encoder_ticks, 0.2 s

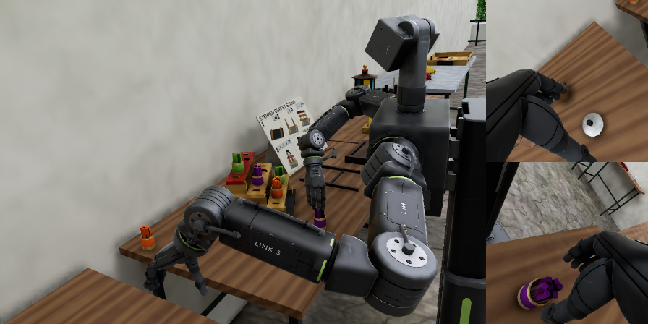R joints 89 60 -109 129 107 -50 -56, 318 -120 103, 1 0 -100, -38 92 0, 63, tips 13 1 105, 18 77 106, 4 76 105, -10 77 102, -23 78 91. L joints 122 106 -104 101 88 -71 -4, 400 550 251, 0 0 -100, -100 0 0, 81, tips 13 10 103, 18 -89 104, 3 -90 105, -11 -90 102, -24 -88 86. Torso joints 736. Base. Camera -9 1044 728, 43 -83 -36, -90 -42 -9
3059,2726,805,3517,3270,1484,1408,63,13,1,105,18,77,106,4,76,105,-10,77,102,-23,78,91,3431,3249,866,3201,3044,1240,2002,81,13,10,103,18,-89,104,3,-90,105,-11,-90,102,-24,-88,86,736,0,0,2048

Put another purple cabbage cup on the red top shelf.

3051,2724,804,3512,3270,1486,1402,63,12,1,105,18,77,106,4,77,106,-10,77,102,-23,78,91,3431,3250,866,3201,3044,1240,2002,81,13,10,103,18,-89,104,3,-90,105,-11,-90,102,-24,-88,86,736,0,0,2048
